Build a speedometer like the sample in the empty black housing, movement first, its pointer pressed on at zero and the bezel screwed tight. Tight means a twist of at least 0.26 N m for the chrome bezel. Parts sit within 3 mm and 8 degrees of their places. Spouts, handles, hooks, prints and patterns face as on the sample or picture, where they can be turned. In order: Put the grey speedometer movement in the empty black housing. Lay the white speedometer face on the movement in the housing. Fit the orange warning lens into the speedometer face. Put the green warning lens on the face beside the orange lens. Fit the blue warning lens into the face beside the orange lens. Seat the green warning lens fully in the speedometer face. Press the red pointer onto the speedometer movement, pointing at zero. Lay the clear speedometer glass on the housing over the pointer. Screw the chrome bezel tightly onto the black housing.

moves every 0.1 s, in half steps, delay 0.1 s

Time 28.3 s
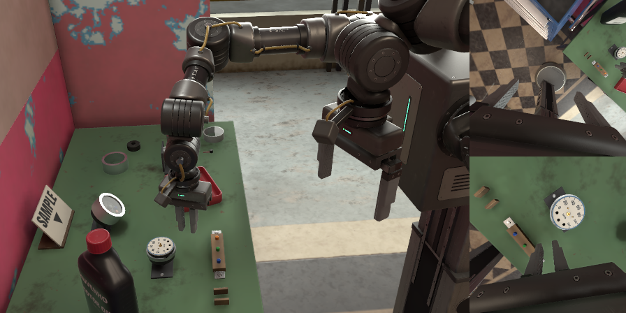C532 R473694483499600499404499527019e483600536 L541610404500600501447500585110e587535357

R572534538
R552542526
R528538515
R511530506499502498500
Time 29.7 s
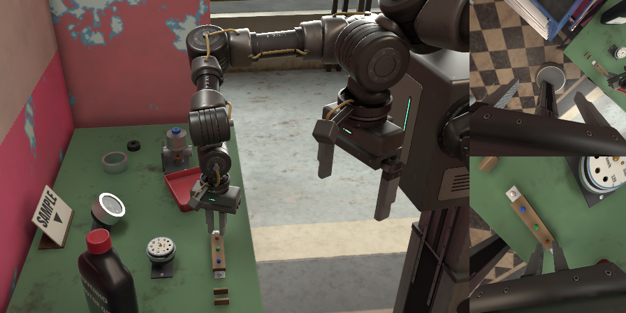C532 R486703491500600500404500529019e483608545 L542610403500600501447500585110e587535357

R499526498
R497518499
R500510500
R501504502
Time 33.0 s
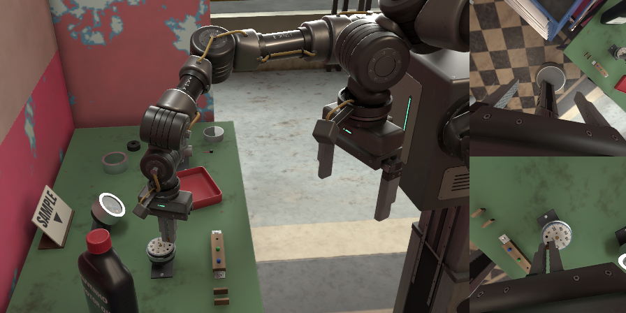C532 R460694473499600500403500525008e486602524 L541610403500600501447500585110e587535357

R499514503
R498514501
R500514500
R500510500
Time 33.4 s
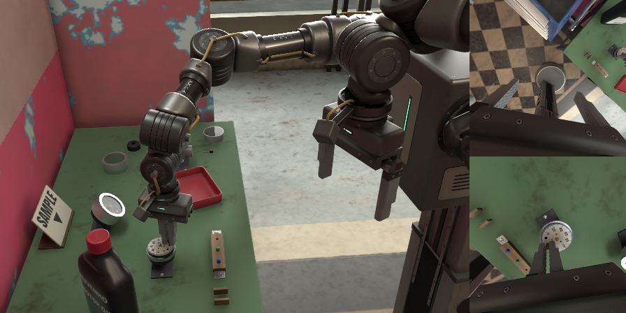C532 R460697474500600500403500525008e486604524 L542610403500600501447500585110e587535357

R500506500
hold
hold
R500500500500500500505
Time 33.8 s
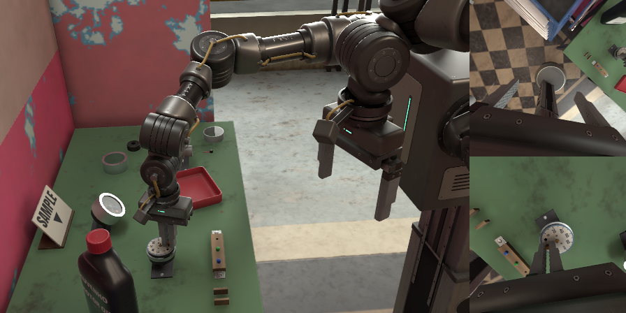C532 R460698474500600500403500525008e486605523 L542610403500600501447500585110e587535357

hold
hold
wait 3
R500488500
R503476501
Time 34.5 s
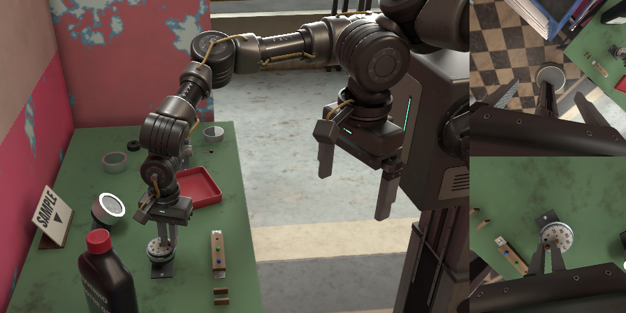C532 R460698474500600500403500525013e486604523 L542610403500600501447500585110e587535357

R510468503
R522474506500500500506
R546492511500502500500e491486530
R572510518
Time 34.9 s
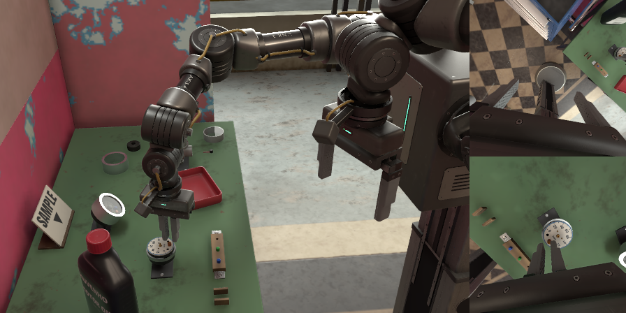C532 R461693474499600500403499525013e485601526 L541610403500600501447500585110e587535357

R592522523499504498500
R598526522499506498500e494510533
R586532521e495504515
R567532516500502500500e498508505
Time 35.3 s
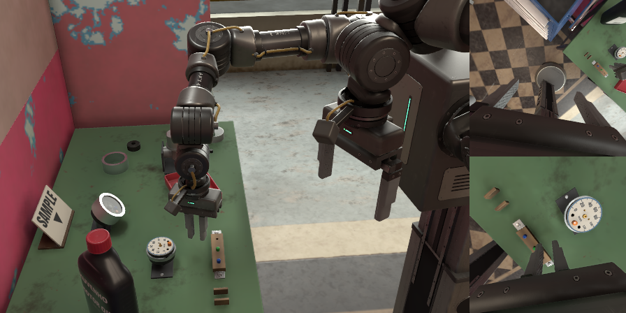C532 R480697479499600500404500528019e484602534 L541610404500600501447500585110e587535357

R538532508
R517530504
hold
R500506500
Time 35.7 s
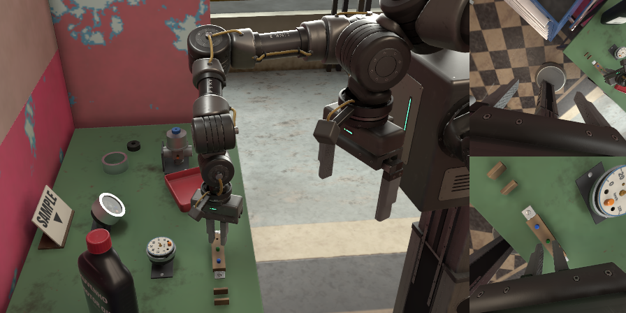C532 R488703480499600500404500528019e484606534 L542610403500600501447499585110e587535357

hold
R500500500
hold
hold
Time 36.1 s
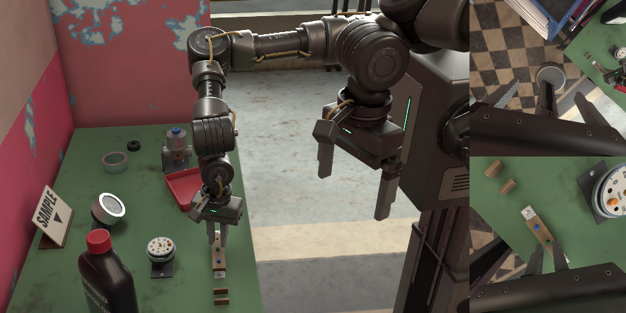C532 R487703480500600500404500528019e484606534 L542610403500600501447500585110e587535357

hold
hold
hold
R500512500
R498524501
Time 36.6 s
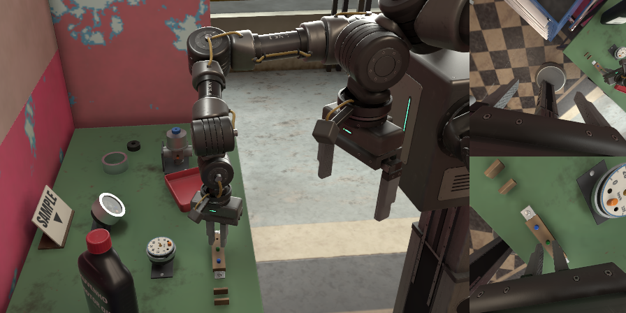C532 R487703480500600500404500528019e484606534 L542610403500600501447500585110e587535357

R498526501
R498520501
hold
R503504501
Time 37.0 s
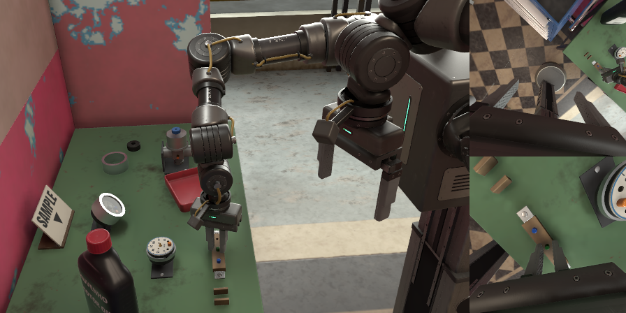C532 R487708480500600500404500528019e484609534 L541610403500600501447500585110e587535357

hold
R500500500500500500489
hold
R500500500
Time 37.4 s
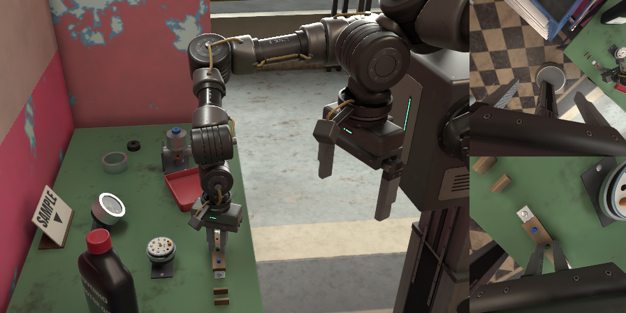C532 R487708480500600500404500528011e484610534 L542610403500600501447500585110e587535357

hold
hold
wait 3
R500486500
R497474499
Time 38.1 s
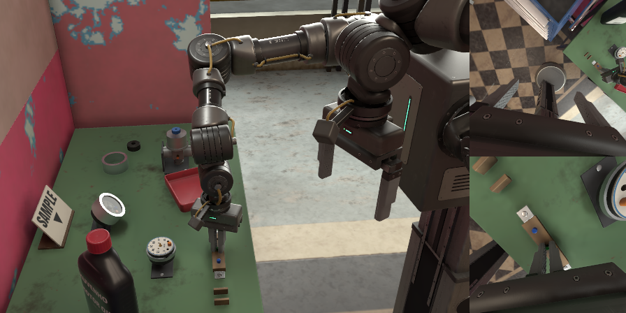C532 R487708480500600500404500528008e484610534 L542610403500600501447500585110e587535357

R485462495
R469458489
R439454478500498500500
R416452470500496500500e506458467
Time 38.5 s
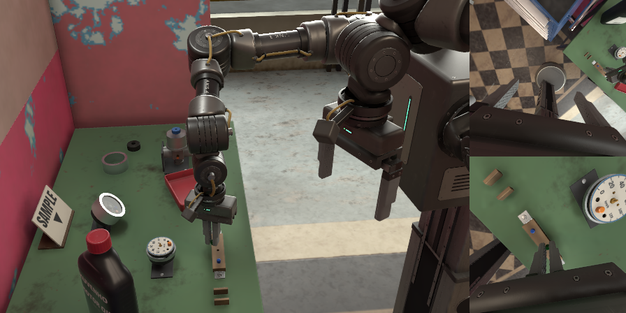C532 R481699478500600500404500528008e484603533 L542610404500600501447500585110e587535357

R406454465500496500500
R413458467500496500500
R431474474
R447488483501498502500
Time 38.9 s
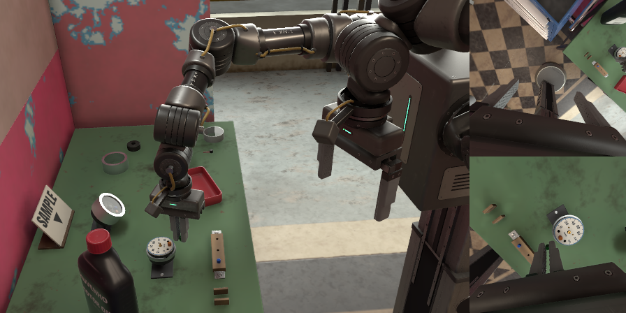C532 R465692472500600500403500525008e485598526 L541610403500600501447500585110e587535357

R469508489
R485520495
R496518500
hold
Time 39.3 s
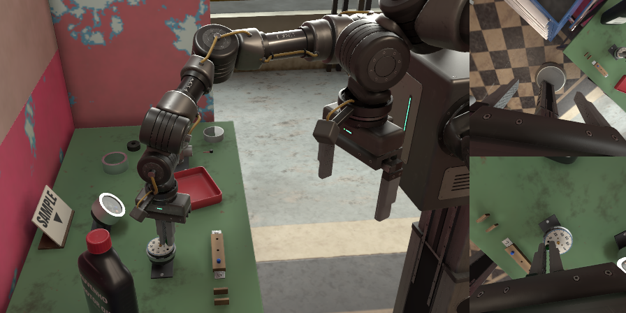C532 R459693470500600500403500525008e487599519 L542610403500600501447500585110e587535357

hold
hold
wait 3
R500506500
R500510500
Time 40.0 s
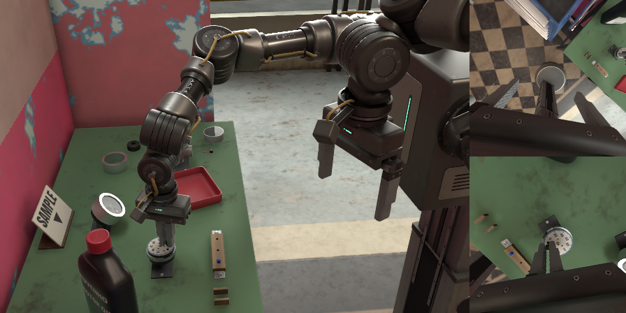C532 R459694470499600500403499525008e487600519 L542610403500600501447500585110e587535357

R500514500
R498514501
R500514500
R501512502
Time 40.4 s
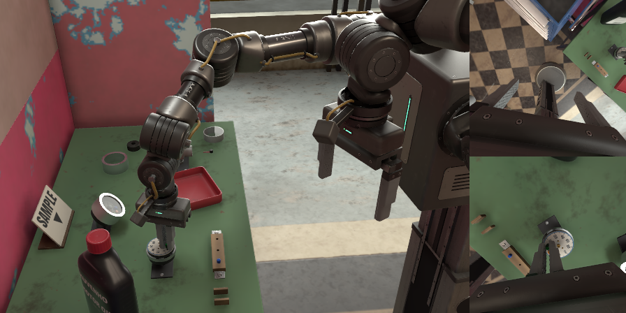C532 R459696470499600500403500525008e487602519 L542610403500600501447500585110e587535357

hold
hold
hold
R500502500499500498505
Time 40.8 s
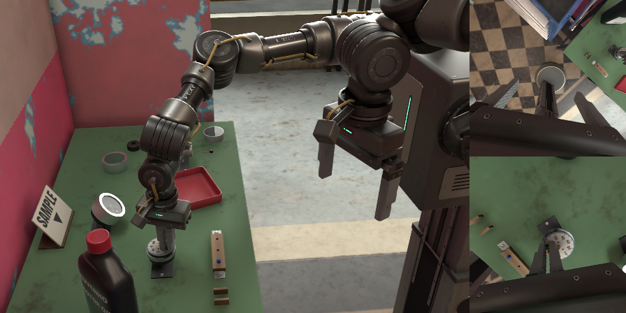C532 R459697470499600500403499525008e487603519 L542610403500600501447500585110e587535357

hold
R500502500500500500500
hold
hold
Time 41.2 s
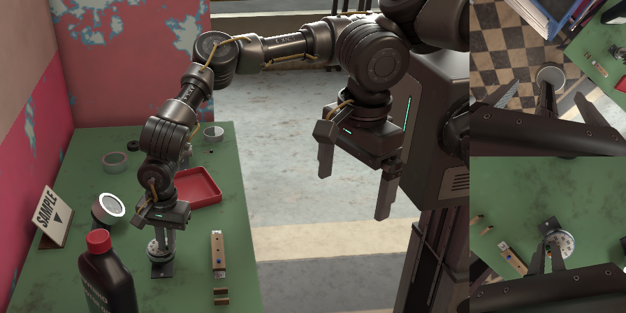C532 R459698470500600500403500525013e487603519 L541610403500600501447500585110e587535357

hold
R501486502
R503474501
R509470501500498500500
R523476499500498500506
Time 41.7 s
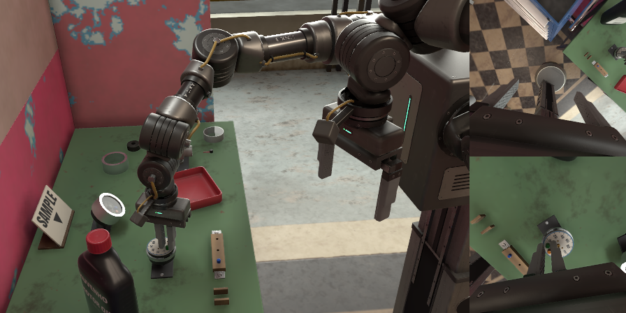C532 R459695470500600500403500525013e487600520 L541610403500600501447500585110e587535357

R549490499500496500500
R576510501500494500500e493496525
R596524502500492500500e492506523
R605528502500490500500e495514515
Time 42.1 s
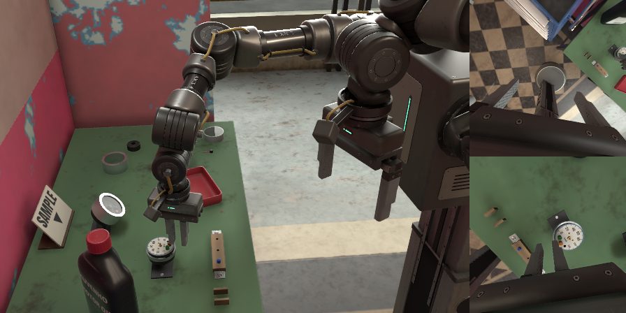C532 R468693470499600500402499522019e486599523 L542610403500600501447499585110e587535357

R590530502499492498500e497522508
R569532500499494498500
R539532499
R517530499
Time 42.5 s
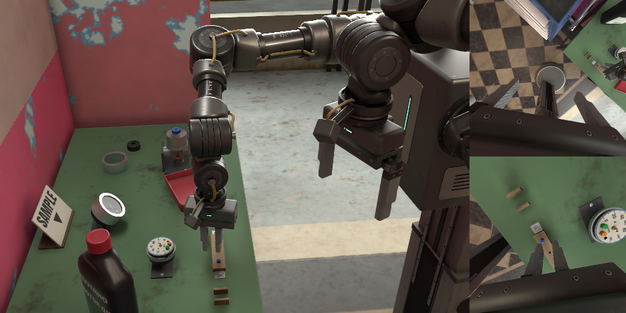C532 R487700470499600499401500516019e486604525 L542610404500600501447500585110e587535357

R502518499
hold
hold
R501498502
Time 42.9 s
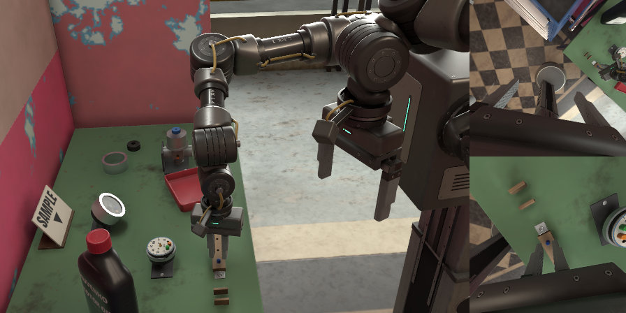C532 R488704470500600499401500516019e486606524 L541610403500600501447500585110e587535357

hold
hold
hold
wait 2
R500512500
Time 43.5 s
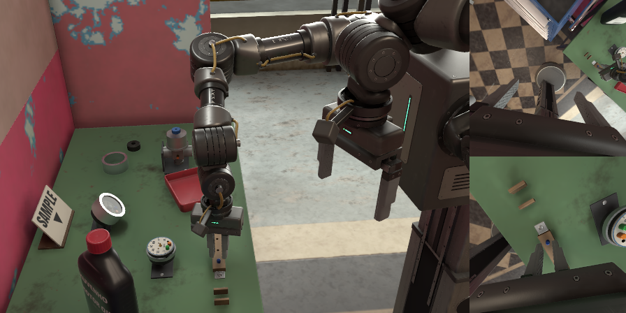C532 R488703470500600499401500516019e486606525 L541610403500600501447500585110e587535357

R499524498
R500526500
R500520500
hold
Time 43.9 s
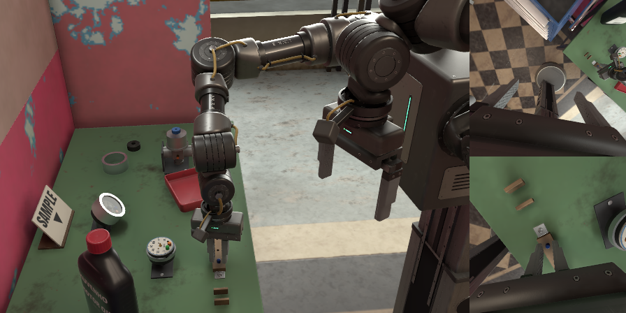C532 R488708470500600499401500516019e486609524 L541610403500600501447500585110e587535357

hold
hold
R500500500500500500489
hold
hold
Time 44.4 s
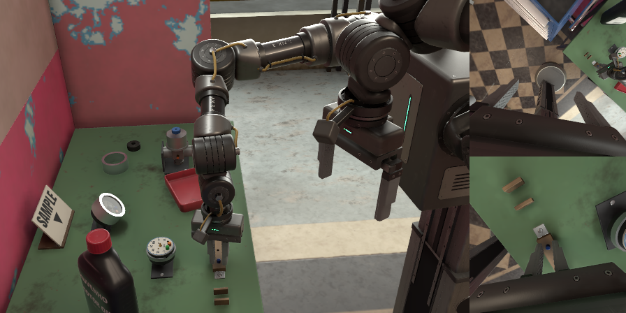C532 R488708470500600499401500516014e486609524 L542610403500600501447500585110e587535357

hold
hold
R500500500500500500497
hold
hold
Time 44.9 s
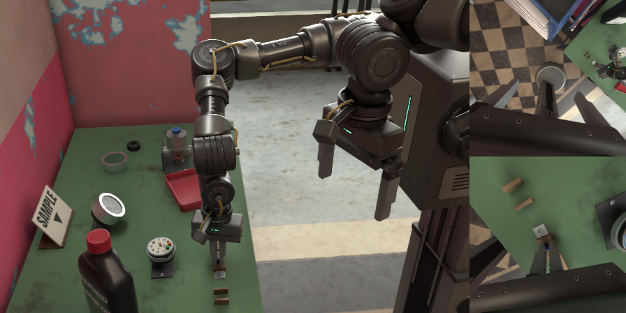C532 R488708470500600499401500516007e486610524 L542610403500600501447500585110e587535357

R500486500
R496472502500498500500
R483462505500490500500
R467460509500480500500
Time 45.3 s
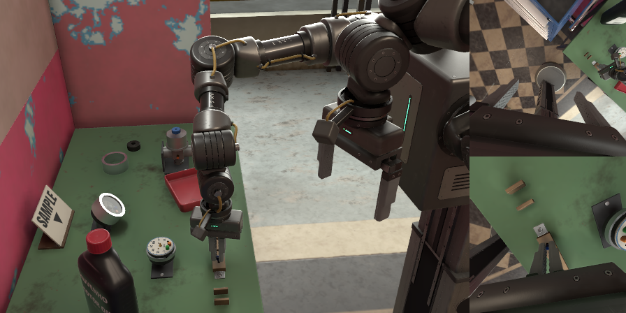C532 R487704470500600499401500513007e486606525 L542610403500600501447500585110e587535357

R437454515500466500500
R413452519500452500500e500446506
R403456522500448500500
R409458520500448500500
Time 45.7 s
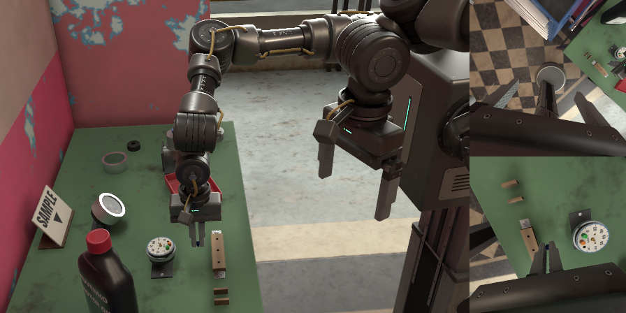C532 R474696473500600499401500489007e485599527 L542610404500600501447500585110e587535357

R427470517501458502500
R444486512501468502500
R466508507500482500500
R484520504500492500500
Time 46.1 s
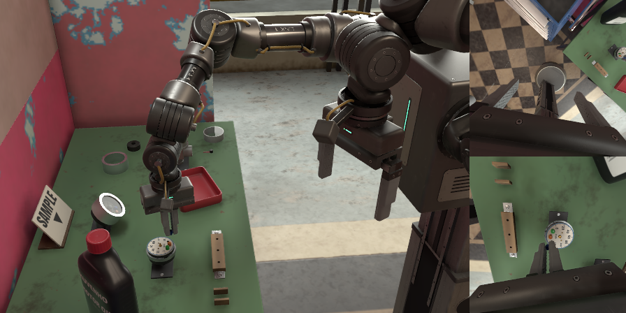C532 R459691476500600500408500462007e486594525 L542610403500600501447500585110e587536357

R496520502
hold
hold
hold
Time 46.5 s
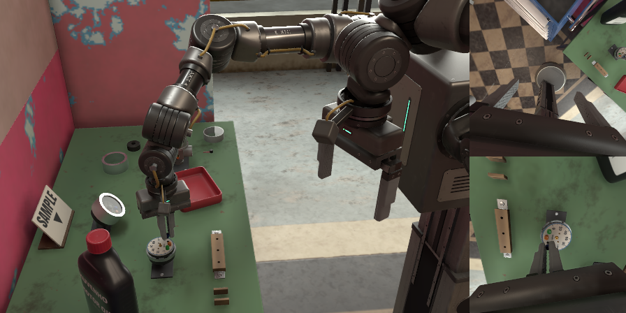C532 R459694477500600500408500461007e486596525 L541610403500600501447500585110e587536357

R500498500500498500500
hold
R500500500500500500500
hold
hold
